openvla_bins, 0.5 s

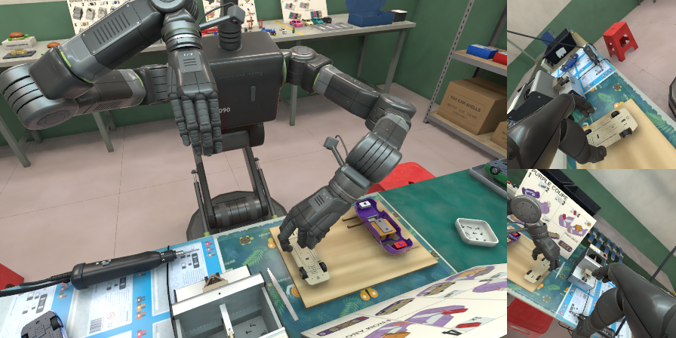R -82 -71 518, 3 79 61, 29 58 -76, 96, tips 15 -12 123, 21 106 124, 4 106 125, -13 107 122, -28 104 102. L 110 148 600, 2 79 62, 95 -22 24, 64, tips 15 -7 124, 23 -86 125, 6 -86 125, -10 -40 66, -21 -39 60. Base. Camera 1312, -2 -79 -61

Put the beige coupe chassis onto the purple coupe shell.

128 128 128 128 128 128 255 128 128 128 128 128 128 128 128 128 128 128 128 128 128 128 129 152 147 128 128 128 171 128 128 128 128 128 128 128 128 128 128 128 128 128 128 128 128 128 128
